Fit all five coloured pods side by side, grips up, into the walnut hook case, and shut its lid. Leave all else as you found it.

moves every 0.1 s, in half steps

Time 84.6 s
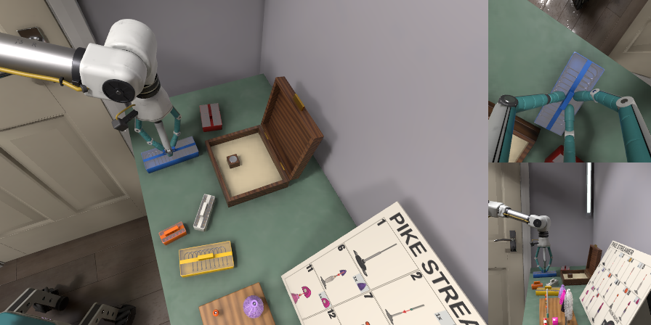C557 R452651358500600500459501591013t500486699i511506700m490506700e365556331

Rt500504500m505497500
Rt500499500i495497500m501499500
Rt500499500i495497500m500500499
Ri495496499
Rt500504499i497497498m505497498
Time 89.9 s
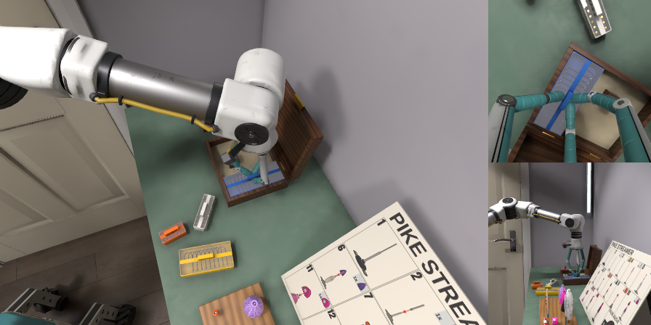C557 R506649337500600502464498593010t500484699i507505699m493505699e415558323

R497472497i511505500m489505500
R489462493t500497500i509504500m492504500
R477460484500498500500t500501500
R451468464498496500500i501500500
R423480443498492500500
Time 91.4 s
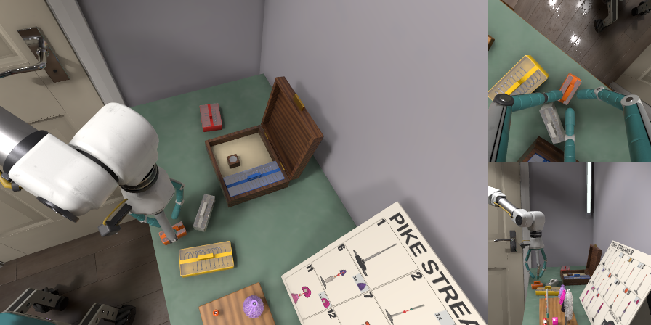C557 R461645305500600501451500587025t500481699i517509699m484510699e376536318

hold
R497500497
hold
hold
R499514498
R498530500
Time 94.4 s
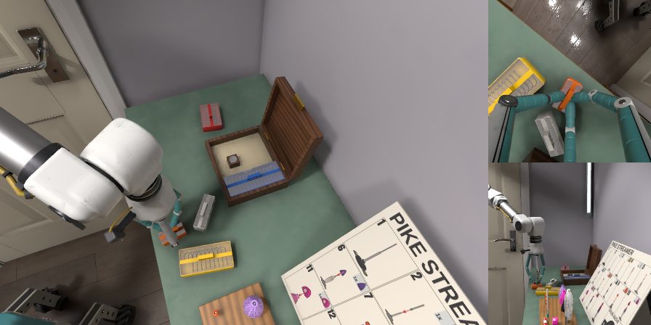C557 R461652304500600500450500587006t500486699i507504698m496504699e378538320

Rt500514495i483490493m516490492
R499496498
R499486498i486492494
R498470500
R501446504
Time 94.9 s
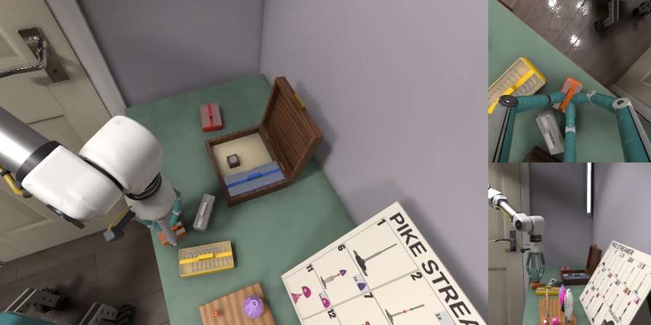C557 R461650305500600500451500587003t500487698i505503698m497503699e378538320

R509426513500502500500e495486488
R527426533500504500500e510494494
R548440557501506502500e534506504
R570462585503510503500e560524516
R586480605503512503500e581538523
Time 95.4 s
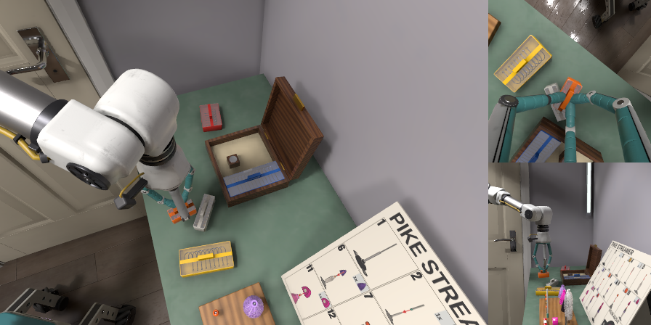C557 R470638315499600501454499589003t500487698i505503698m497503699e380537319

R593492617506512501500
R597496620506512501500
R591498616506512501500
R584500606506512501500
R565504581
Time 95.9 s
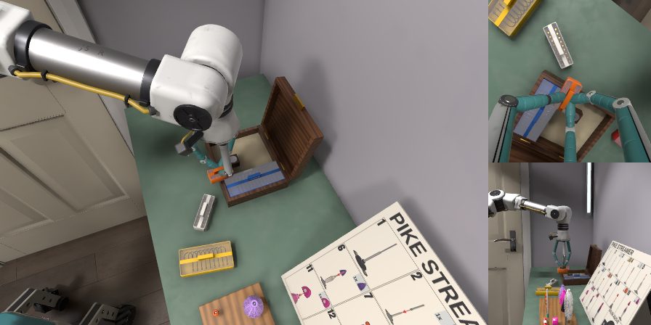C557 R489638338497600503462496592003t500487698i505503698m497503699e397548323

R546506558504506499500
R524504530504504499500
R509500514
hold
R498496500
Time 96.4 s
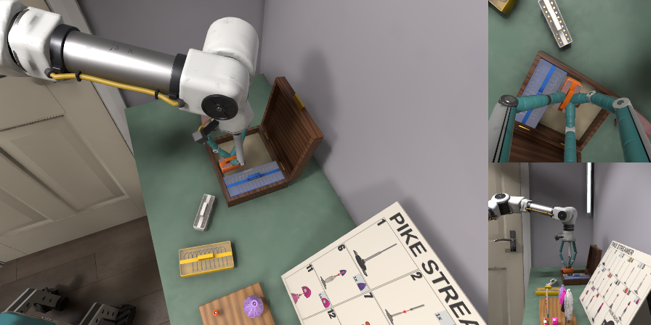C557 R493639344498600505464494593003t500487698i505503698m497503699e404552324

hold
hold
R498508500500504500500e515508499
R498520500498506500500
R498524500
R498522500
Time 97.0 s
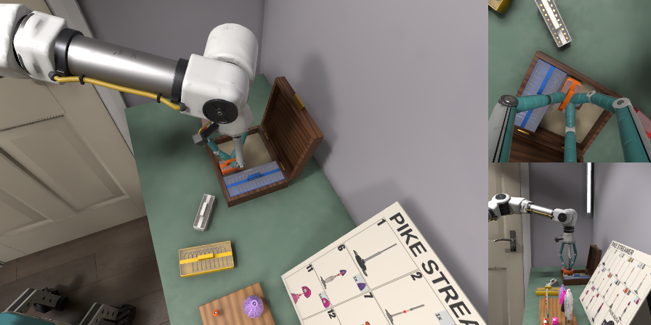C557 R493642344498600504466495594003t500487698i505503698m497503699e404553324

R499512496500502500500
R499506494
R499508496
R499514498498500500500
R494520499495500497500
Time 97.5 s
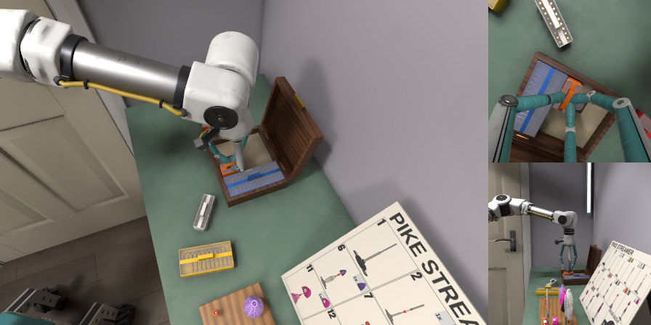C557 R494645343498600504467496594003t500487698i505503698m497503699e404554325

R492522500493500496500
R492520500493500496500
R494514501495500497500
hold
R496502499
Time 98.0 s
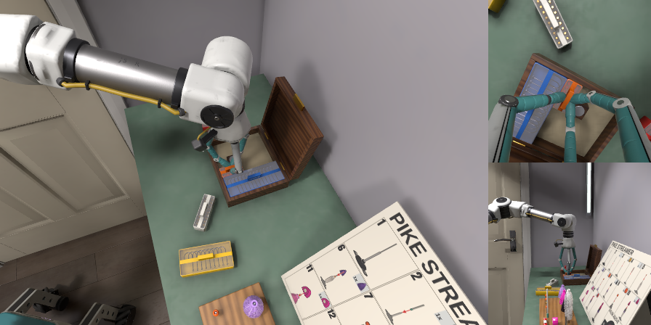C557 R493649343500600500467500594003t500487698i505503698m497503699e403557327

R496498499498500500500
hold
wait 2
R499500498t500506498i493496497m507495497
Rt500499500i500500501m501500500
Ri501500500m499500500
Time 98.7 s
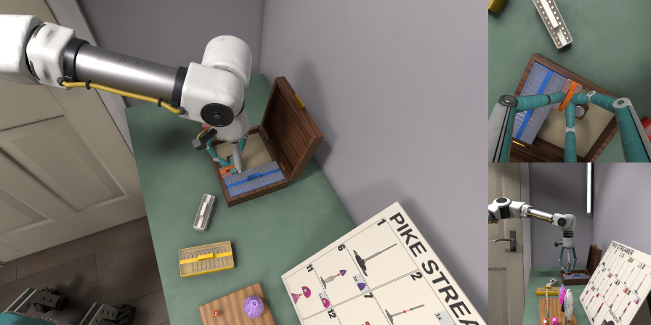C557 R493649344500600499467501594005t500486699i506504699m496504699e403557328

R499498498t500499500i501501500m498501500
R499496498t500498500i502501499m498501500
R497492497t500498500i502501500m497501500
R497482497t500493500i507504500m489505500
R497470497t500495501i507504501m487506501
R494462492500492500500t500498501i506503501m491504501
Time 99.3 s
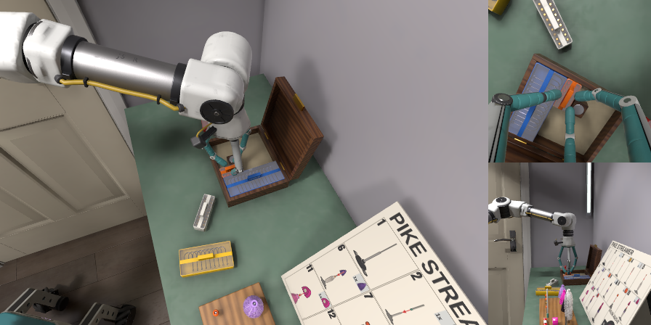C557 R493647343500600499466501594024t500479699i514508699m484510699e402557327

R488460483500482500500t500502501i503501501m497501501
R476470461500458500500t500502500
R463480438502436500500i501501500e480446473
R450490416502416500500e472430462
R443494402500402500500e470420452
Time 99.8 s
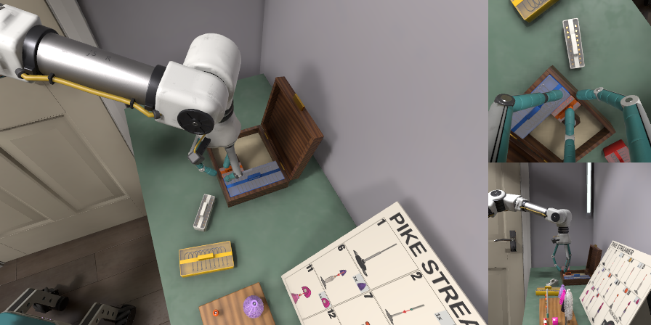C557 R487642333500600500435500576025t500481700i516510699m483510700e398548323

R438500399500398500500
R441506404500400500500
R453514423500418500500
R466518445498440500500
R479516468498464500500
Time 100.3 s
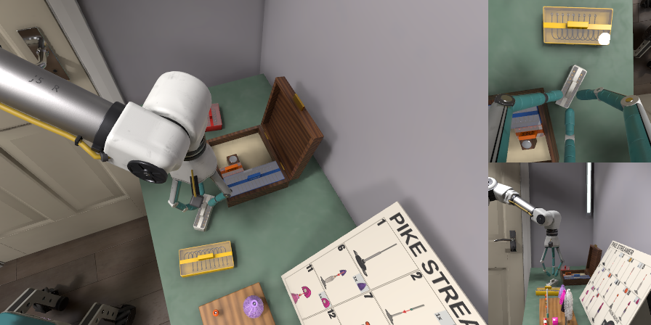C557 R478645318500600501404500528025t500481700i516510699m483510700e393533313

hold
hold
hold
hold
hold
R499514496
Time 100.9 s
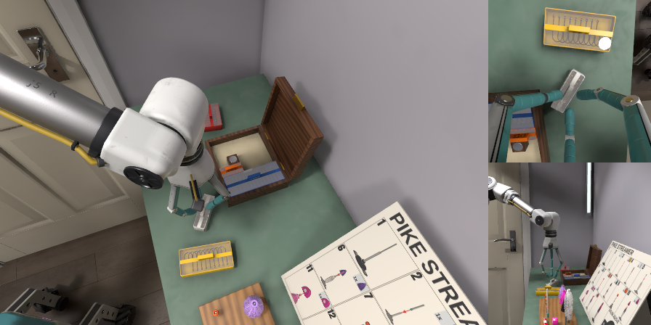C557 R477646317500600500403500523025t500481700i516510699m483510700e393532312

R499530496
R499536496
R499528498
R498514500
hold
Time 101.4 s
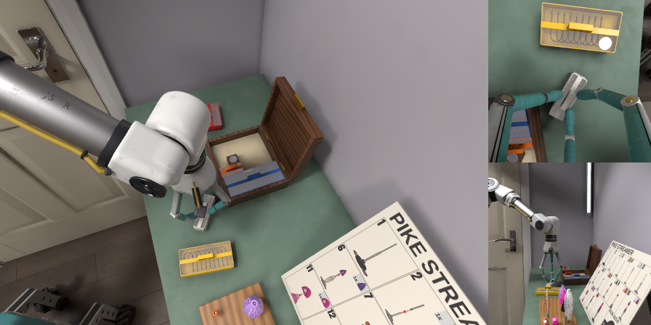C557 R477651316500600500403500523025t500481700i516510699m483510700e395534313

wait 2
R497498497
hold
Rt500505500i496497500m505497500
hold
Rt500505500
Rt500505500i496498500m505497500
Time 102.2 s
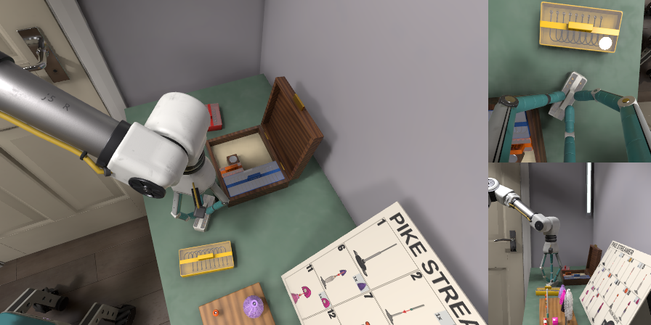C557 R477652316500600500403500523016t500486700i512507699m488507700e395534313

Rt500505500i496498500
Rt500499500i496498500m505497500
R498498500t500499500i496497500m500500499
Ri496497500
Ri496497500
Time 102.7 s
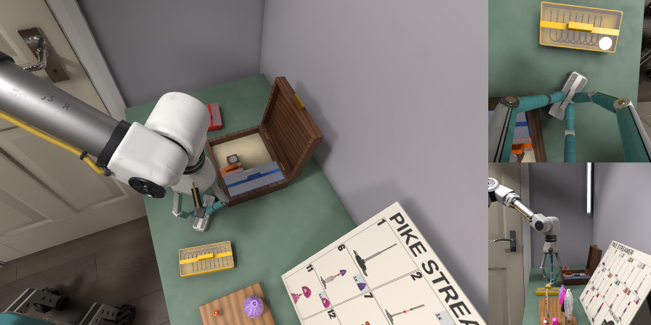C557 R477652316500600500403500523010t500486700i508505700m491506699e395534313

Ri495497500
Rt500503499i498498499
Rt500508497i493495496m506496498
Rt500513495i487491493m513492495
Rt500515494i484489491m516491493
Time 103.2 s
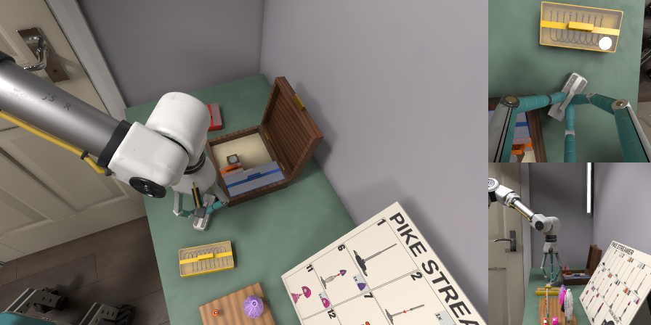C557 R477652316500600500403500523005t500488699i504505699m493505698e395534313

R499490498t500514495i485488493m513492495
R499478498i486488493m511492495
R498458501500498500500e496490491
R498434510500494500500i487488493
R503426532500484498500
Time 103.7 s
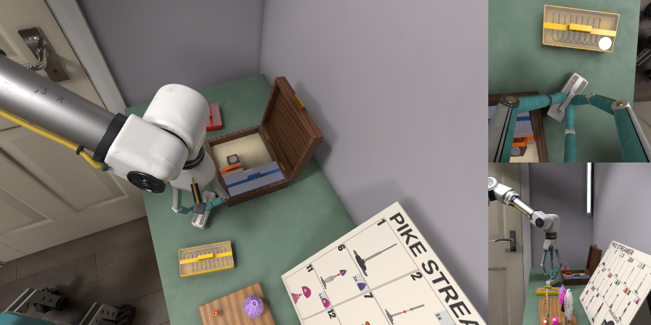C557 R477647317500600500402500522004t500489699i503504699m494504698e393532312

R506432559499470494500
R511452593500456492500
R515472625500444490500i487487493
R516486640500438490500
R518496640503436488500e528530521
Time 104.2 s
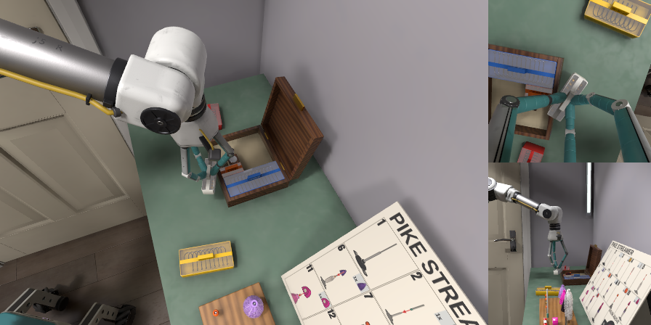C557 R481638335505600500400505493004t500488699i503504699m494504698e391534314

R514500621502444490500e531526516
R509504591504456491500i488486493
R505504557503472495500
hold
R500498510502494499500
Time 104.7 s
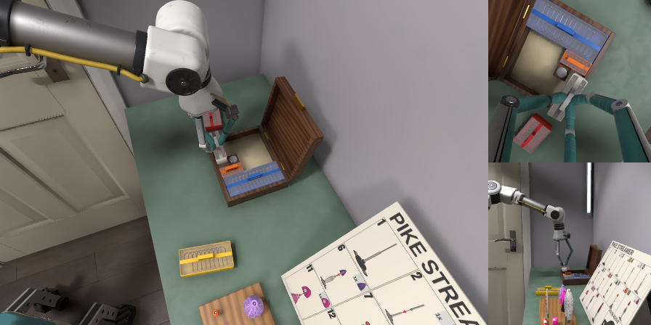C557 R483639353509600503407510465003t500488699i503504699m494504698e395537316

hold
hold
hold
R499510498500494498500
R499522498499490498500i489485493
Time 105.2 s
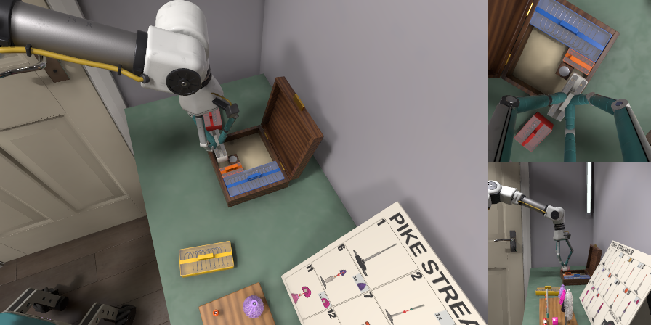C557 R484639354510599504407511464003t500488699i503504699m494504698e395537316

R499526498
R499524498
R495514497
R493508494
R493508496498500500500
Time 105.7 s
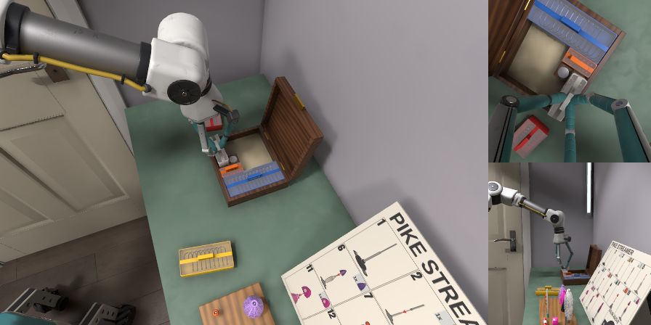C557 R483644354510599504409511460003t500488699i503504699m494504698e395538316

R497512497497500503500
R501518502496500509500
R505522503494500515500
R505520503494500515500
R503514503495500513500
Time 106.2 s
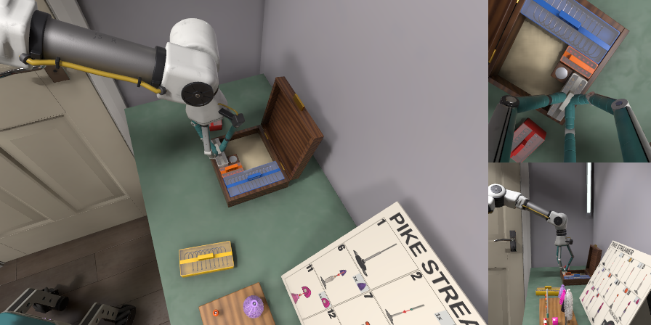C557 R484648354504600501409504460003t500488699i504504699m494504698e400542318

hold
Ri489485493m509493496
hold
hold
R498500500t500510497i491489495m507495497
R498502500t500503499i497496499m502498499
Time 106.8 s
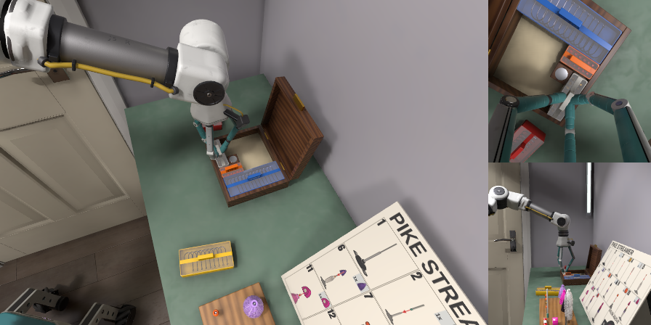C557 R484649354501600499408500460004t500488699i504504699m494504698e403544319

R498500500t500499500i501500500m499500500
Rt500499500i501501500m499501500
R498498500t500498500i502501500m498501500
R498494500t500498500i502501500m498501500
R497484497t500494500i507503500m494503500
R497472495t500492501i512505501m493503501
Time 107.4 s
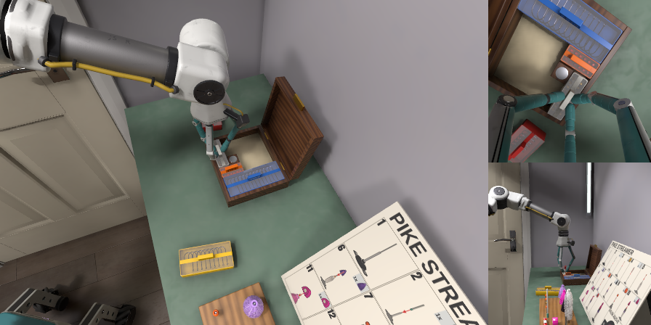C557 R484649354500600499408500460012t500484699i507506699m491506698e403544319

R498462489500506500500t500496500m494503501
R496460481500514500500t500501500i505502500m496502501
R496470458500536500500i501500500
R496482431500558500500
R494490404500578500500
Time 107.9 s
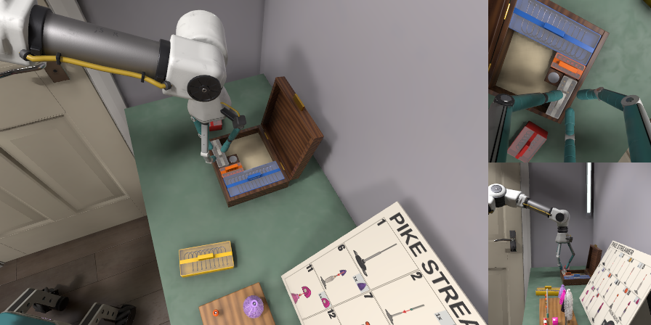C557 R484643349500600499403500475025t500481699i517510699m484509699e400541317

R494494386500592500500e482488496
R493496373500600500500
R492496369500604500500
R493498367500604500500
R493498367500604500500
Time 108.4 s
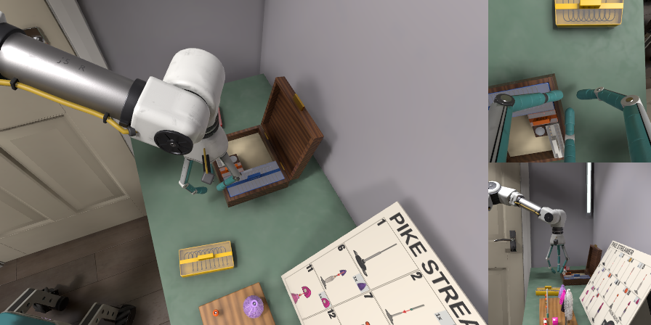C557 R483643325500600500409500541025t500481699i517510699m484509699e395538316

R493498367500604500500e505506503
R493498367500604500500
R493500373500600500500
R493506383500594500500
R493512408500576500500
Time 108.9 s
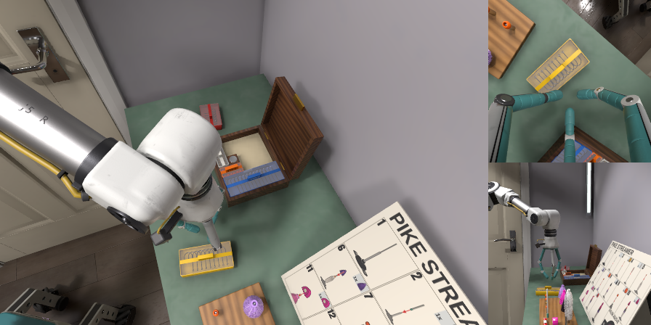C557 R481643299500600501457499590025t500481699i517510699m484509699e396538317

R495518435498556500500
R495514462498532500500
R496508481
hold
hold
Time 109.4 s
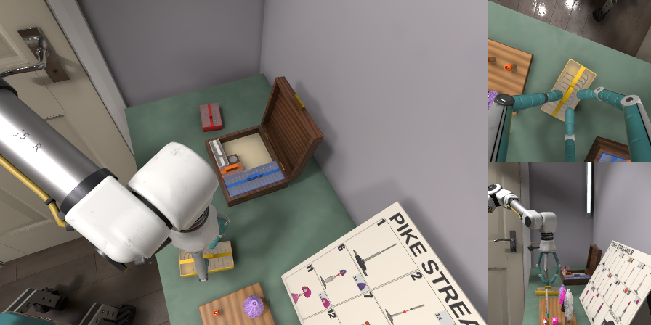C557 R481646291500600500481500598025t500481699i517510699m484509699e398541318

hold
hold
R498514500e515506499
R498528500500502500500
R498534500
R498528500
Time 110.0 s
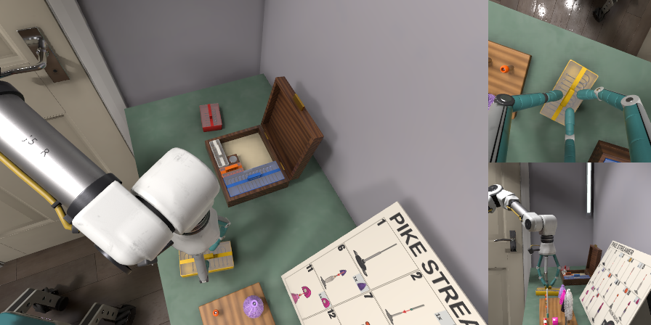C557 R481650291500600500482500598025t500481699i517510699m484509699e399542319

hold
R496506499
hold
hold
hold
Rt500504500i496498500m503498500
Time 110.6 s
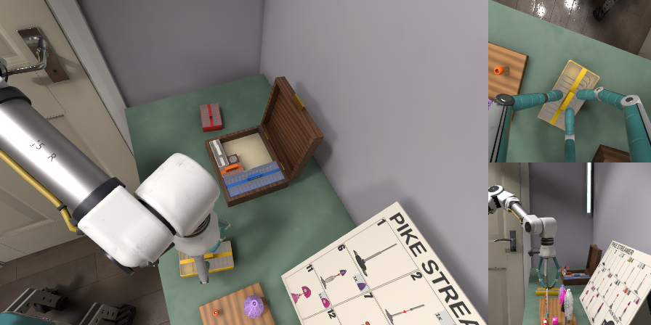C557 R481652291500600500482500598024t500482699i516509699m484509699e400543319

hold
Rt500504500i496498500m503498500
Rt500504500i496498500m503498500
Rt500504500i497498500m503498500
Rt500499500i497498500m503498500
Ri497498500m504498500
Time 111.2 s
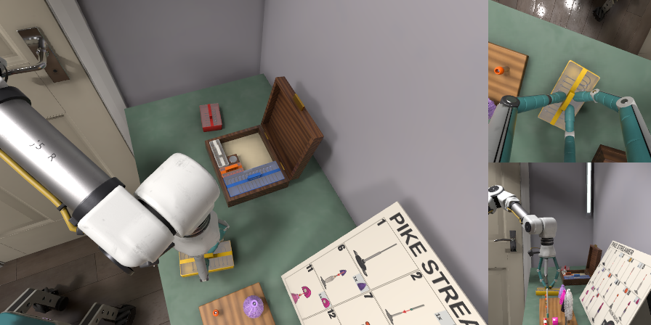C557 R481652291500600500482500598013t500487699i511506699m489506699e400543319

Ri496497500m504498500
Rm504498500
Ri496497500m504497500
Ri501500500m504497500
Rm504497500
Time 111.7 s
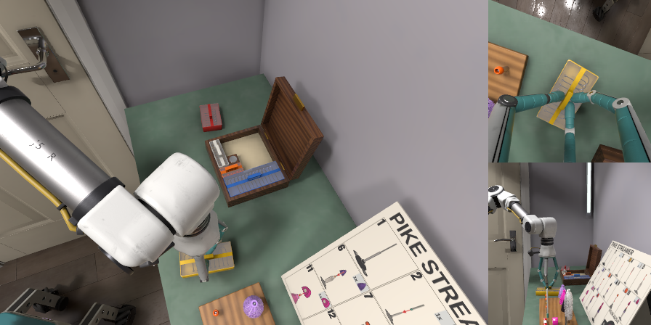C557 R481652291500600500482500598008t500485699i507504700m494504700e400543319

Ri498499500m501499500
Rt500506498i491495497m507496497
Rt500511496i484491493m513492493
Rt500514495i483490492m516490492
R499490498
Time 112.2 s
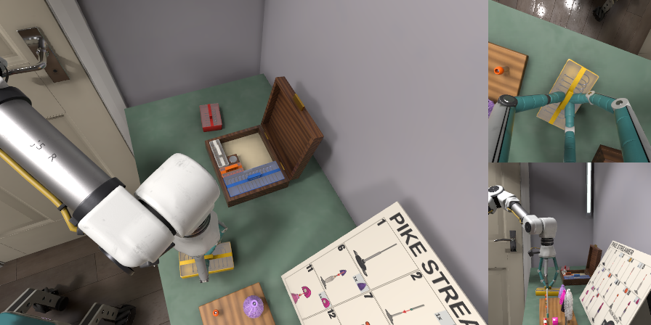C557 R481652291500600500482500598003t500486698i505503699m496503699e400543319

R499478498
R500458502
R500432508
R503418530498498501500
R511414558498494501500e487496501
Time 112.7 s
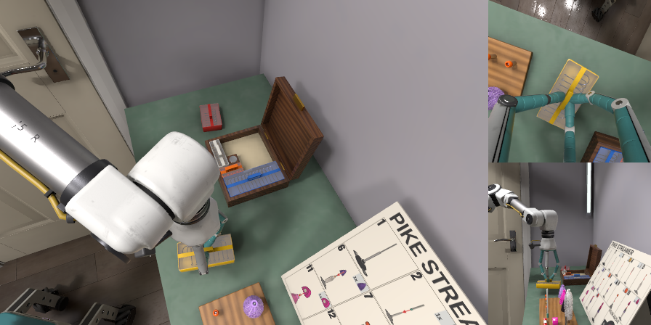C557 R482642293500600500481500598003t500486698i505503699m496503699e397541318

R519430591498492501500e496510509
R527452621497490503500e508526518
R532474641497490503500e523542526
R533488654497490503500e533548526
R535494656498490501500
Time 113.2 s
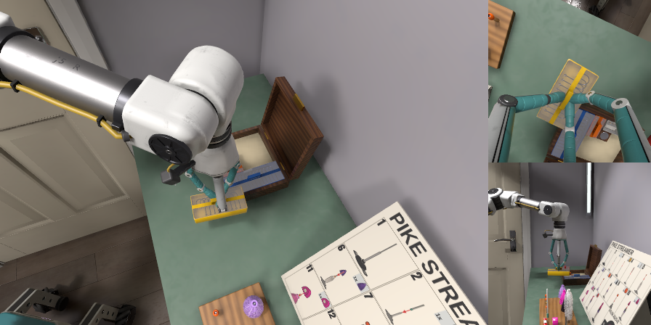C557 R488634319498600497475503597003t500486698i505503699m496503699e397545322

R535496656498490501500
R535498656498490501500
R533498656498488501500
R532500650500488502500e585566504
R530506643500490502500e600572493
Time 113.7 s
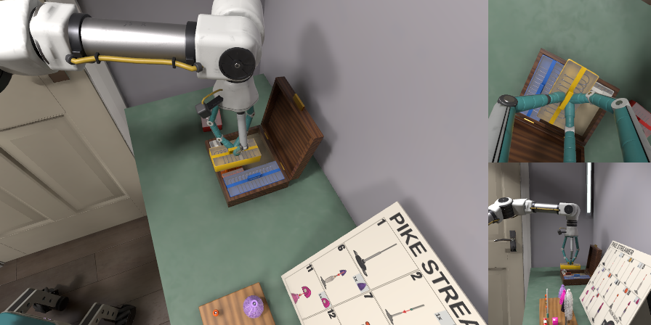C557 R496634350497600493467505594003t500486698i505503699m496503699e407557326

R525512619500492502500e600572487
R518520589500494502500e584564483
R509518556
hold
R498502510502498499500
